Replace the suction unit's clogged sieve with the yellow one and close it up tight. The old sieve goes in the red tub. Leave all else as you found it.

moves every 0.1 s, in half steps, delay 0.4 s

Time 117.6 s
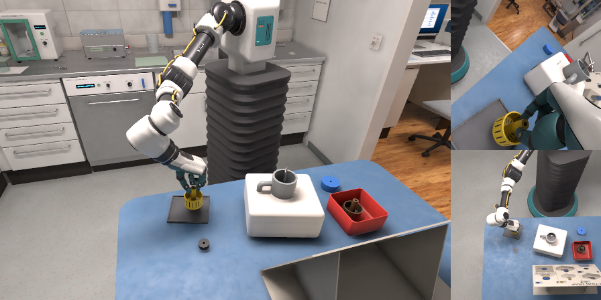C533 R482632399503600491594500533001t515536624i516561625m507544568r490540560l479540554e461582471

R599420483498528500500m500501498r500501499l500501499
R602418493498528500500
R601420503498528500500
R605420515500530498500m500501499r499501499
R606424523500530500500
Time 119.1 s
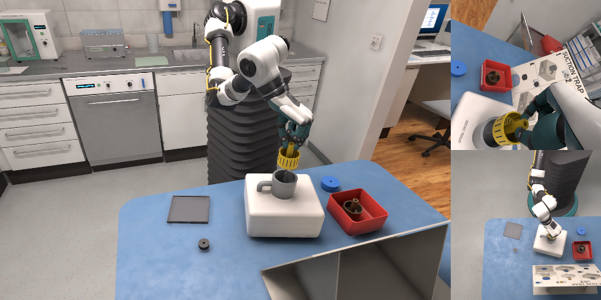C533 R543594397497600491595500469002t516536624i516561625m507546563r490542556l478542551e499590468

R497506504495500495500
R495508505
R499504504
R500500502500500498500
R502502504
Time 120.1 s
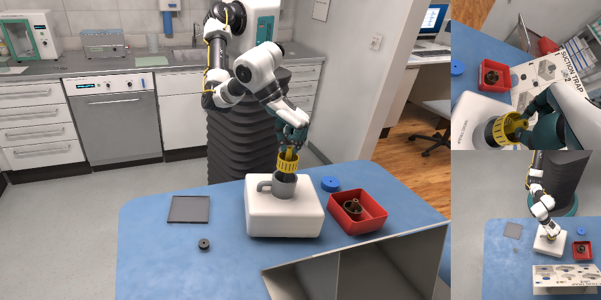C533 R542597397500599489595496469002t516536624i516561625m507546563r490542556l478542551e495592469

R502508504
R502522504
R501534504
R500536502
R500536502
R501536504
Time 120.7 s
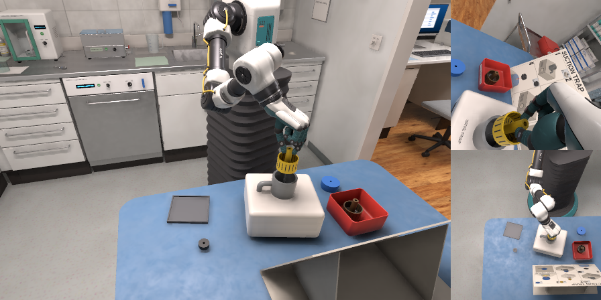C533 R542598397500599489595496469002t516536624i516561625m507546563r490542556l478542551e495593470

R501538504
R501538504
R502532504
R501526504
R500518502
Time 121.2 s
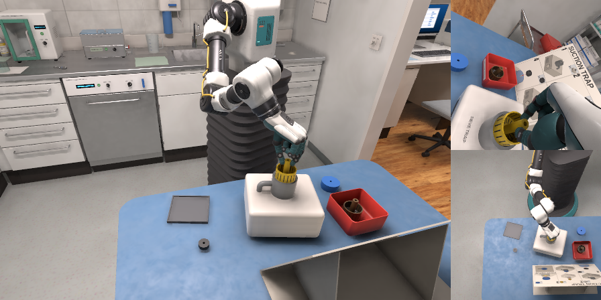C533 R542607397500599489595496469002t516536624i516561625m507546563r490542556l478542551e494597473

R500512502
R501506504
hold
hold
hold
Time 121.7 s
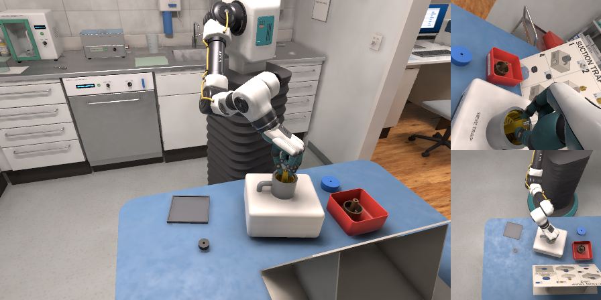C533 R542616397500599489595496469002t516536624i516561625m507546563r490542556l478542551e493600476

Rt501505499i500495499
Rt500501500i500499500
Rt500498500i500502500
Rt500496500i500504500
Rt500487500i500511500m500500502r500499502l500499501
Rt500476500i500522500m500498507r500499504l500499504
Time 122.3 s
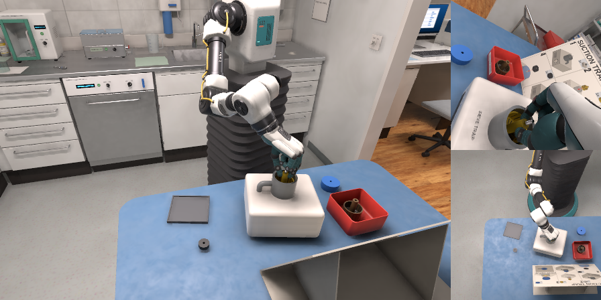C533 R542617397500599489595496469002t516536624i516561625m507546563r490542556l478542551e493600476

Rt500472500i500525500m500498507l500499503
Rt500474500i499519500m500499508r500499506l501499505
Rt500472499i499521499
Rt500471498i499505499m500500504r500499505l501499504
Rt501470497i499500500r500500502
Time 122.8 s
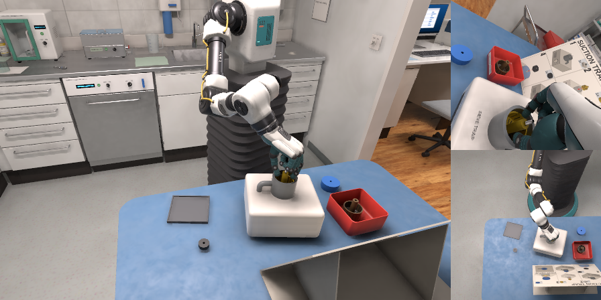C533 R542616397500599489595496469019t515524624i516573625m507544567r490541559l478541554e493600476

Rt502469497i500498501r500500502
R487504506t502468496l500500501
Rt502467495
Rt503465495i500499500
Rt504463493
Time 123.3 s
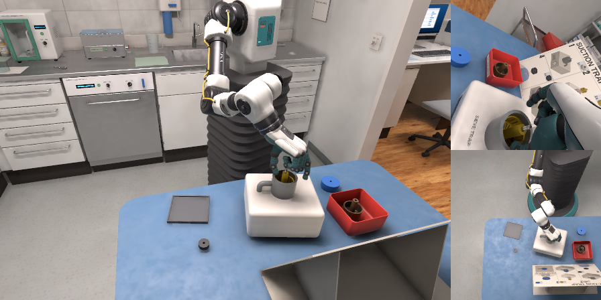C533 R544616397501599488595495469038t514514624i515592625m507543574r490540565l479539559e493600476

R485496506t505464494
R483480506t505466494
R489462511500498502500t504480496
R511452521498492500500t498513503
R535470540496484501500t496520504
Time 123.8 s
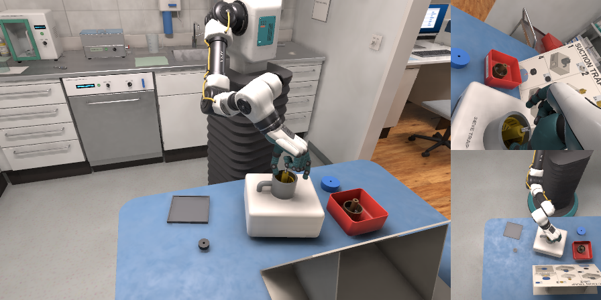C533 R544615397501599488595495469046t515505625i515591626m507543574r490540566l478539560e493600476

R555498567494476501500t497516503
R568522586492468499500
R571534594490464497500
R574538589488462498500
R581546582484460498500
